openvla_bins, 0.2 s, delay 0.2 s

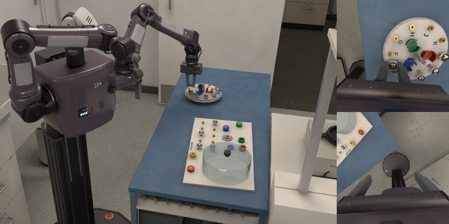R -157 -38 1500, -2 86 51, -71 35 -61, 110. L 120 -150 2206, -1 86 51, 97 14 -21, 24. Base. Camera 1952, 1 -86 -51

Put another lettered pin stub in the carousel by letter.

128 128 128 128 128 128 255 127 128 129 128 128 128 0 128 128 128
